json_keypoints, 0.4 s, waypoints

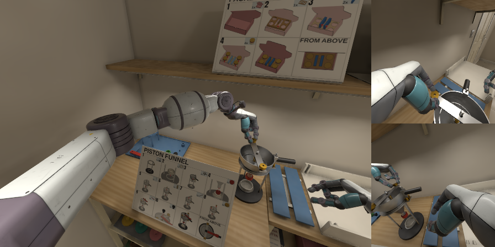R 518 -445 175, 27 71 -65, 93 -36 0, 10, tips 21 37 153, 23 80 154, 8 54 93. L 735 -255 267, -37 -36 -86, -71 70 1, 10, tips 21 -35 153, 24 -76 155, 9 -56 79. Base. Camera 139 10 695, 85 9 -52, 10 -99 0
{"right": {"points": [485.0, -530.6, 252.8, 503.7, -439.9, 175.1, 531.7, -450.7, 174.9], "thumb": [21.0, 36.7, 153.2], "index": [23.2, 79.7, 154.5], "middle": [8.1, 54.4, 92.8]}, "left": {"points": [779.6, -211.7, 369.7, 724.7, -244.7, 267.1, 746.0, -265.8, 266.9], "thumb": [21.2, -35.4, 152.9], "index": [24.0, -76.0, 155.2], "middle": [8.6, -55.6, 79.0]}, "base": [0.0, 0.0, 0.000]}

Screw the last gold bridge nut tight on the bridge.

{"right": {"points": [484.7, -531.3, 252.4, 503.3, -440.4, 174.8, 531.4, -451.2, 174.6], "thumb": [21.0, 36.4, 153.2], "index": [23.0, 79.5, 154.4], "middle": [8.0, 54.5, 93.0]}, "left": {"points": [795.4, -237.0, 370.0, 732.9, -248.9, 267.8, 739.8, -267.7, 267.7], "thumb": [22.4, -45.9, 150.4], "index": [25.6, -65.2, 152.2], "middle": [8.6, -54.8, 79.6]}, "base": [0.1, -0.1, 0.000]}
